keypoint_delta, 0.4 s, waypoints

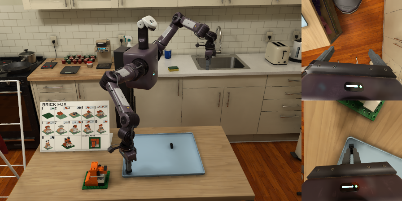R -133 946 1116, 0 100 0, -50 0 86, 8. L 401 639 1837, 0 100 0, 30 0 95, 110. Base. Camera 993, -1 44 90, 100 2 0

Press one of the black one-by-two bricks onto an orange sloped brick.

R466436485493501504506501493 L500500500 B500500500
